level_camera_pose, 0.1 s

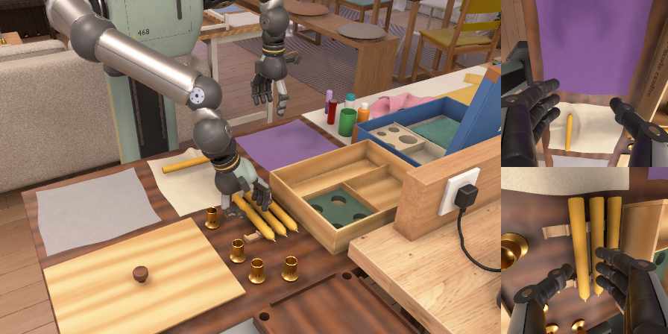R 2 652 822, 33 93 18, 80 -38 46, 31, tips 0 -25 145, 23 23 146, 0 23 146, -23 23 147. L 61 549 1159, 0 100 0, 50 0 -86, 70, tips 0 45 145, 23 -42 147, 0 -42 147, -23 -42 147. Base. Camera 1505, 0 55 84, 100 0 0
R500663456533593518580462546031t500500500i500500500m500500500r500500500 L515637540500600500550500414070t500500500i500500500m500500500r500500500 B500500500

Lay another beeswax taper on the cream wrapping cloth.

R500663456532593518580463546030t500499500r500499500
